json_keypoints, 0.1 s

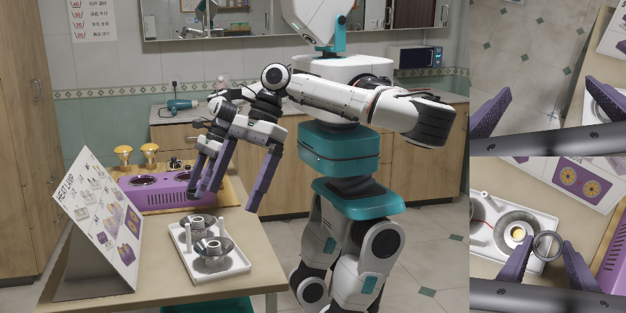R 500 -17 122, 45 12 -88, 25 -97 0, 51. L 490 403 269, 47 17 -87, 34 -94 0, 128. Base. Camera 697 1232 625, -24 -92 -30, -96 26 -4
{"right": {"points": [445.5, -31.2, 227.8, 491.0, 17.2, 121.8, 509.0, -51.2, 121.9]}, "left": {"points": [433.7, 381.9, 373.1, 515.4, 333.4, 268.9, 464.6, 472.4, 269.5]}, "base": [0.0, 0.0, 0.000]}

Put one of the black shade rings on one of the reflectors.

{"right": {"points": [454.1, 7.5, 211.6, 495.1, 57.4, 106.0, 517.6, 1.0, 105.6]}, "left": {"points": [433.7, 382.1, 373.1, 515.4, 333.4, 269.0, 464.7, 472.4, 269.4]}}
